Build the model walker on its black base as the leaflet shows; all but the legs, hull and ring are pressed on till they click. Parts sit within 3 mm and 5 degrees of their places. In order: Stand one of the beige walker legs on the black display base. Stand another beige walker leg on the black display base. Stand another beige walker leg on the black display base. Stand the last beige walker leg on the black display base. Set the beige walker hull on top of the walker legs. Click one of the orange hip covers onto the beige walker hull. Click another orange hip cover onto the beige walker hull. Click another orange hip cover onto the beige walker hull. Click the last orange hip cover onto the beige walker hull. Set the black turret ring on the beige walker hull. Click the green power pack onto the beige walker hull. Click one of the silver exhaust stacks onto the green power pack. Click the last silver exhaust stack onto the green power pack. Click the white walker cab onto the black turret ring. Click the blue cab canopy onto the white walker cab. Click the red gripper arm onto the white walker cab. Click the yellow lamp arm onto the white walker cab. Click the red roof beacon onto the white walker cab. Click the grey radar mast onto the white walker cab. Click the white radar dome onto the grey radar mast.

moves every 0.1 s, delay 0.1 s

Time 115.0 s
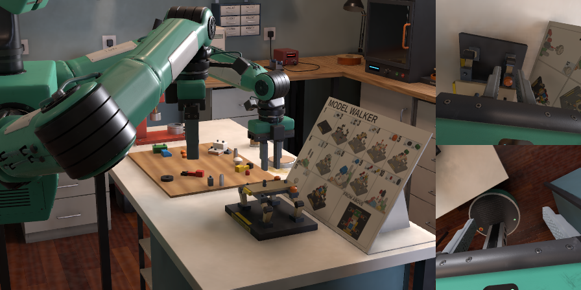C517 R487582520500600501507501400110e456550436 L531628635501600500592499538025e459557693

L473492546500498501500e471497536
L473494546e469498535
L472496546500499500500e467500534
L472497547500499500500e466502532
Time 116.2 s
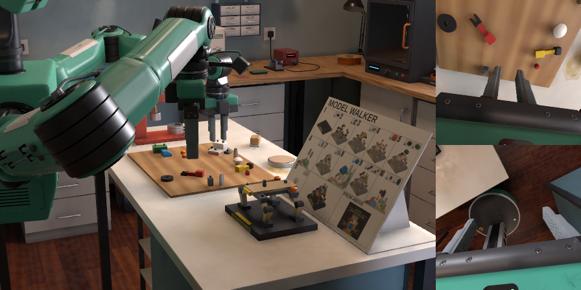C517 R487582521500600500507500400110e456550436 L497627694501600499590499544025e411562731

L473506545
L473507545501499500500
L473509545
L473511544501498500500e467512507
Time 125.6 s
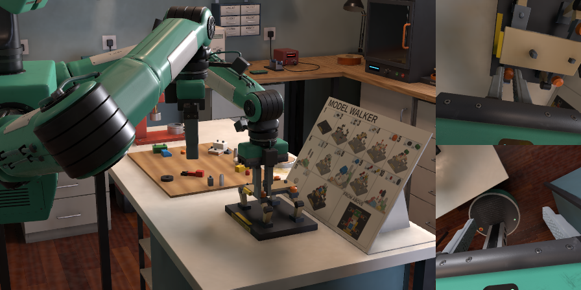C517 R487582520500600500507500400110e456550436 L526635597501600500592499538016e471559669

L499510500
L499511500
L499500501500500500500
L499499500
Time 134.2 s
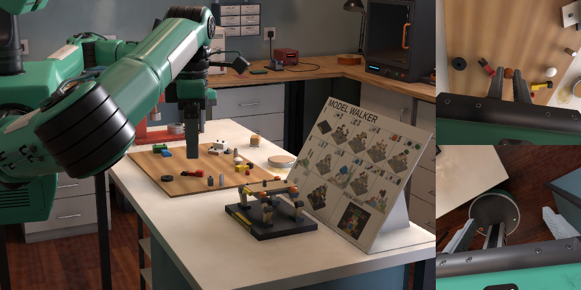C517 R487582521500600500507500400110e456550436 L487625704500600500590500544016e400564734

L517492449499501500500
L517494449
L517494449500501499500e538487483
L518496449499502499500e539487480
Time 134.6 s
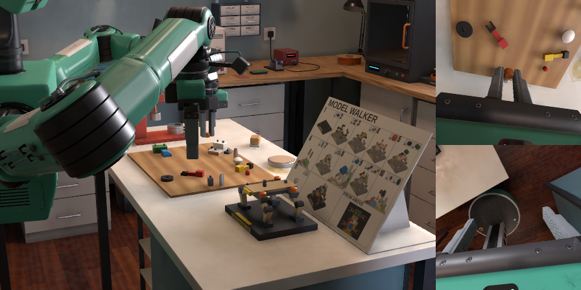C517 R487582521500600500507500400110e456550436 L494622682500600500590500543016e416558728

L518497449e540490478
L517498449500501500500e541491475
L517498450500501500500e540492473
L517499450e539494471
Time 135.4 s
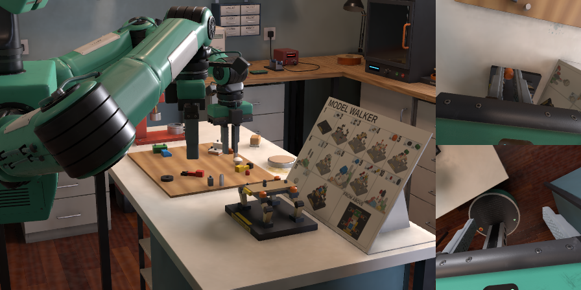C517 R487582521500600500507500400110e456550436 L510622638501600500592500539016e449552703

L515506457499501500500e529504467
L513508463e524505471
L510509472
L506510480
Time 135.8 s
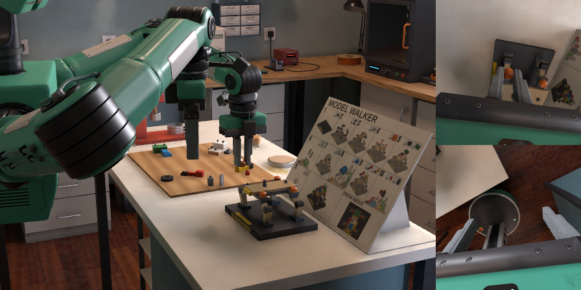C517 R487582520500600500507500400110e456550436 L517626620500600499592500538016e459554691

L503510488
L501510495
L500508499
L500505500
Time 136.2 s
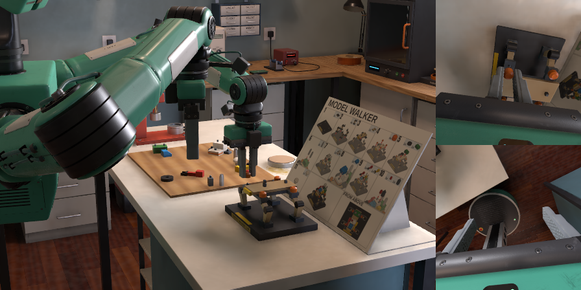C517 R487582520500600500507500400110e456550436 L518630616500600499592500538016e462556688

L499502500
hold
hold
hold
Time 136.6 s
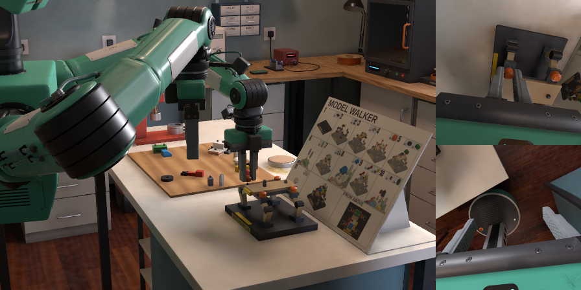C517 R487582520500600500507500400110e456550436 L518631615500600499592500538016e462557688

hold
L499499501
L499499503
hold
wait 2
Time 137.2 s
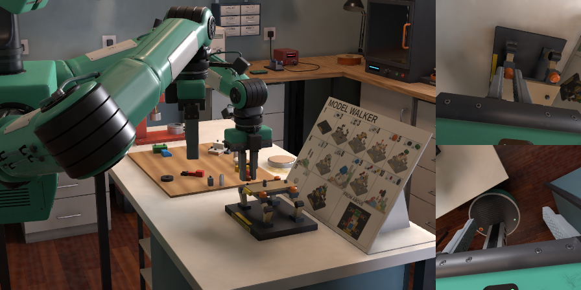C517 R487582520500600500507500400110e456550436 L518631616500600499592500538016e462557688

L498500500500500499500
L498502500500500498500
L499503501501500497500
L500504501
L499504500
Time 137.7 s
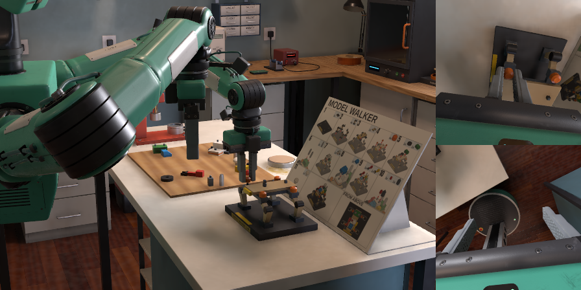C517 R487582520500600500507500400110e456550436 L518633616503600500592497538016e462557688

L499505500
L499505501
L499504501
L498505501
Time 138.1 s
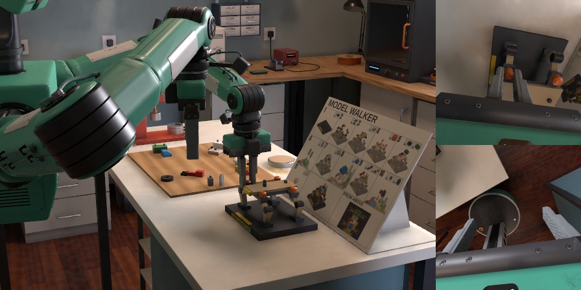C517 R487582520500600500507500400110e456550436 L519635616503600500592497538016e462558688

L498507501e502503498
L498509501e502503498
L498510502e502505499
L498512502e502508500
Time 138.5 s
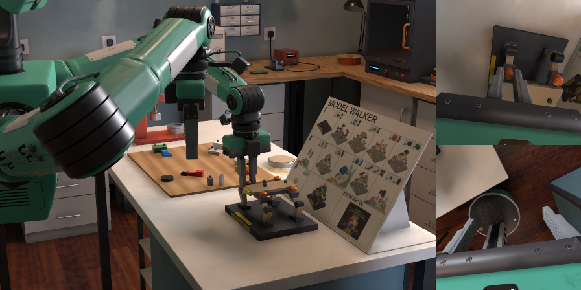C517 R487582520500600501507500400110e456550436 L519635616504600500592496538016e462558688

L499500501500500500500e501501499
hold
L499500501
hold
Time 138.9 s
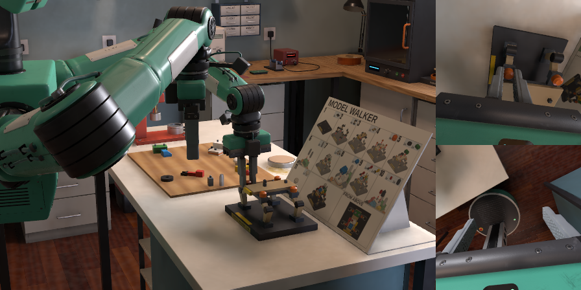C517 R487582521500600500507500400110e456550436 L519635616504600500592497538016e462557688

hold
hold
L499500501500500500510
L498500501500500501509
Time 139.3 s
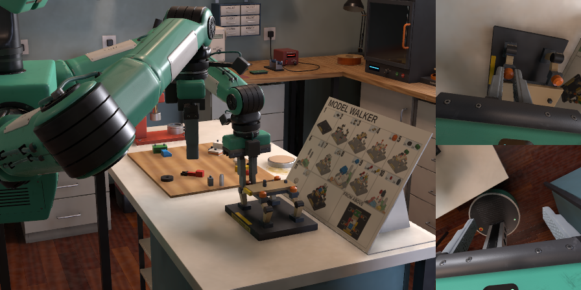C517 R487582520500600500507500400110e456550436 L519635616504600500592496538016e462557688

hold
hold
L499497501
L497490504
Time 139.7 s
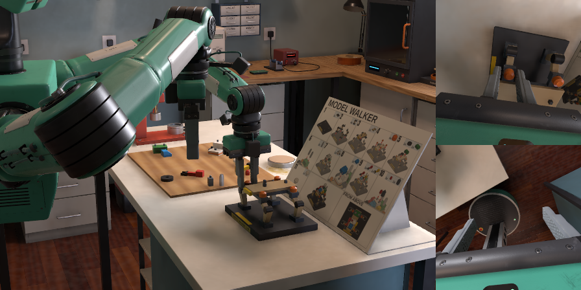C517 R487582520500600500507500400110e456550436 L518635616503600500592497538025e462558688

L493483508
L484480517
L476481527
L469486536499499500500e470492535
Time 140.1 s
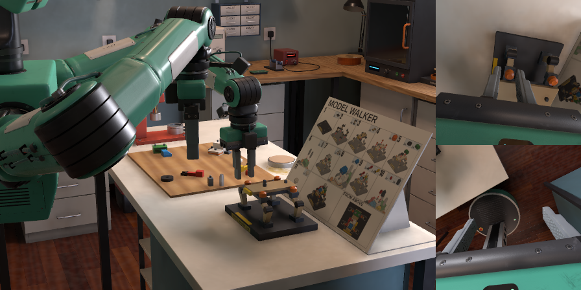C517 R487582520500600501507501400110e456550436 L514629621503600500592497538025e456554696

L465490541499498501500e465495538
L463494543500498501500e462498538
L463497543500498501500e461502536
L463501543500498501500e458504535
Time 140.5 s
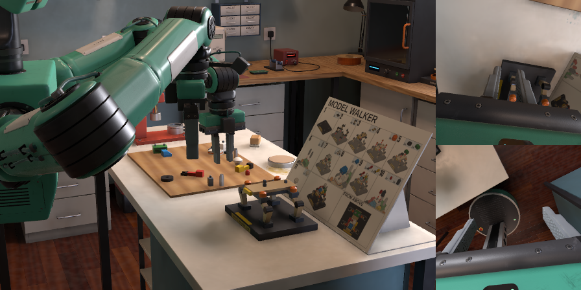C517 R487582521500600500507500400110e456550436 L500625638503600499591497540025e439553713

L463503543500498501500
L464505542501498501500
L464507542501498501500
L464510541500498501500
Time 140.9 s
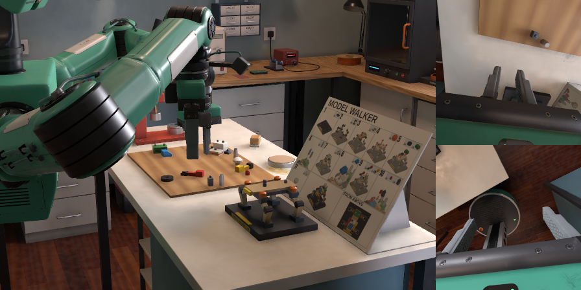C517 R487582521500600500507500400110e456550436 L484627657502600500590498543025e419557727

L464513541500498501500e449516523
L466517539500498501500
L469519535500498501500
L474522529
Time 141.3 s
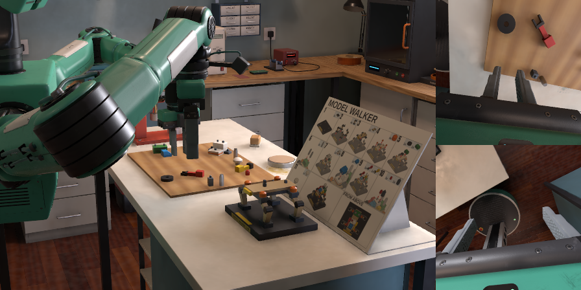C517 R487582521500600500507500400110e456550436 L470633674501600499589499546025e397566735

L480524523
L487525515
L492523508501499500500
L496518503
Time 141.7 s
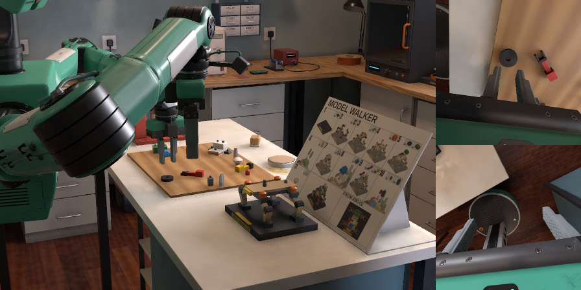C517 R487582521500600500507500400110e456550436 L463644683501600499589500546025e389572737

L498512501
L500506500
hold
hold
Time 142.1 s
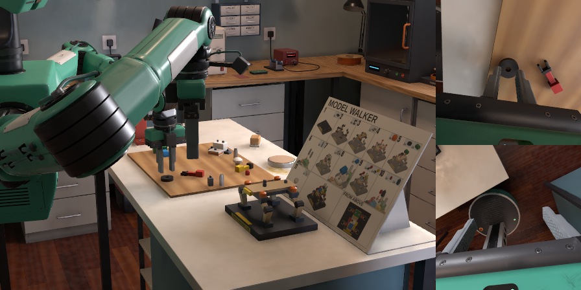C517 R487582521500600500507500400110e456550436 L462649683501600500588499547025e389573737

hold
hold
L499499499
L500499498
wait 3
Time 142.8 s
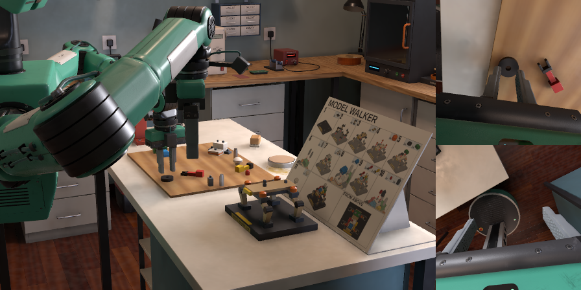C517 R487582521500600500507500400110e456550436 L463649683501600500588499547025e390573737

L498503500500500500525
L498507500e504498499
L499510500
L500511500
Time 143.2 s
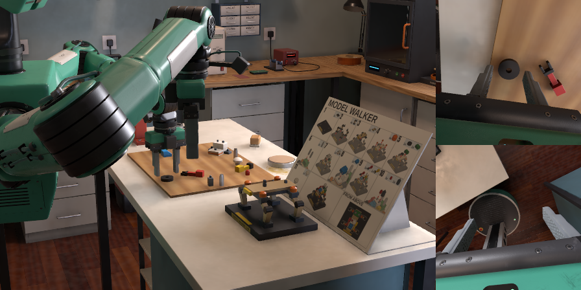C517 R487582521500600500507500400110e456550436 L462651683501600500588499547050e390572737

L499509500
L499505499
hold
L499500500
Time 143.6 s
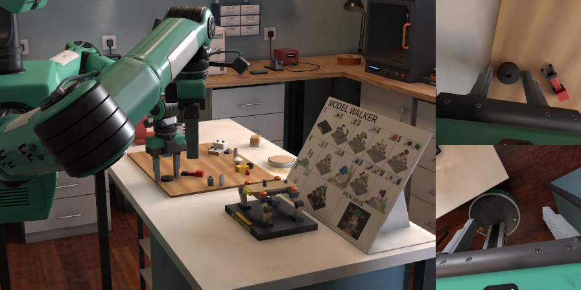C517 R487582521500600500507500400110e456550436 L462654683501600500588499547050e391573737

hold
hold
L499499499500500500460
L499499499500500500460
L500499500500500500460
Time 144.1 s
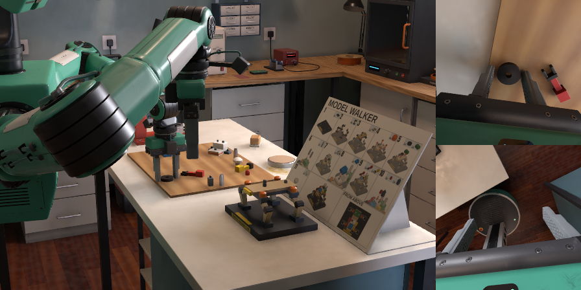C517 R487582521500600500507500400110e456550436 L462655683501600500588499547036e391573737

L500499500500500500490
L499497500500500500490
L499489499500500500490
L500479498
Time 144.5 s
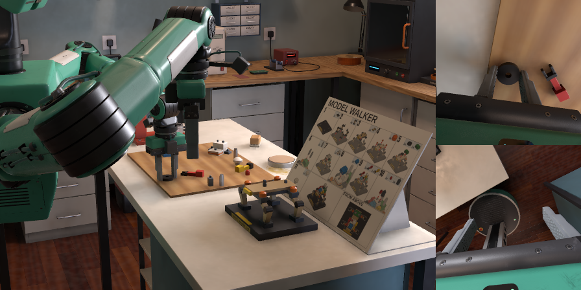C517 R487582521500600500507500400110e456550436 L462653683501600500588500547036e391573737

L504469494
L509462490500501500500
L515459482e523481494
L521460475500501500500e531475492
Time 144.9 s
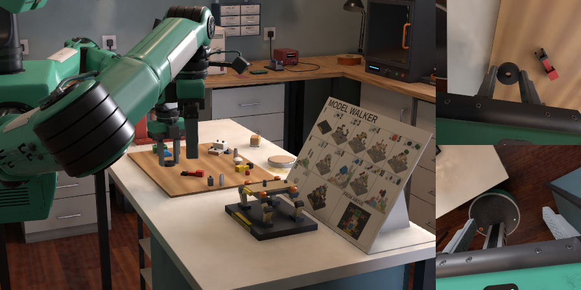C517 R487582521500600500507500400110e456550436 L466638679501600500589499546036e394568736

L526465470500501500500e541475487
L529471467500502500500e546477483
L531476464500502500500e548479480
L533480463500502500500e548481477
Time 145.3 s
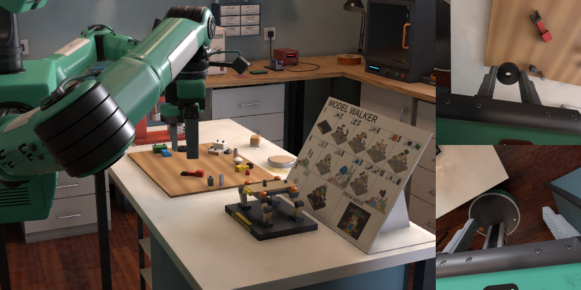C517 R487582521500600500507500400110e456550436 L479625665500600500590500544036e413558729

L534484462e547482474
L534486461499502499500e545485471
L534489460e544488469
L534492461500502499500e543491467
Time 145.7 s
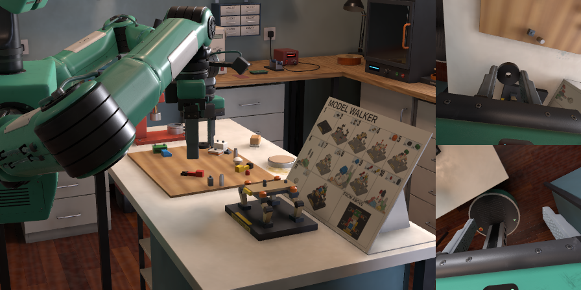C517 R487582521500600500507500400110e456550436 L493619648500600500591500542036e432551717

L535494461e542494465
L535496460500501500500e540497463
L535498460499502500500e538500461
L535500461e535502461
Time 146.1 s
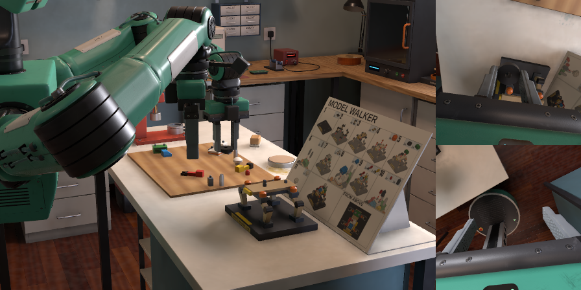C517 R487582520500600500507500400110e456550436 L509617630500600500592500540036e449549701

L533503463500502499500e533506461
L531506465e529507462
L527508470500501499500e524509466
L523509475e520511471
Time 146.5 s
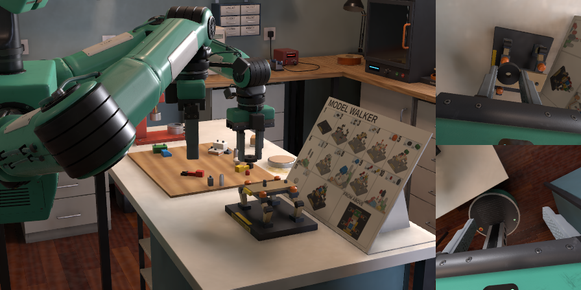C517 R487582520500600500507500400110e456550436 L523620615500600500593500538036e462551684

L516511483499501499500e514509479
L510512490e510509486
L505511495500500499500
L502509498
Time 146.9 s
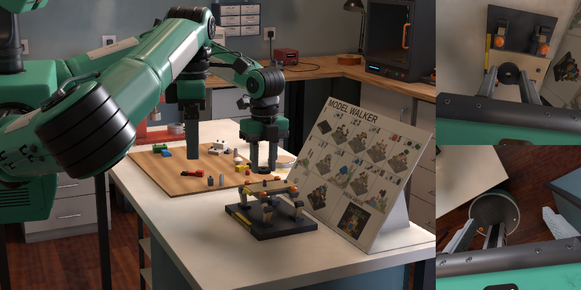C517 R487582520500600500507500400110e456550436 L528625609500600500593500537036e466554678

L500506500
L499503501
hold
hold
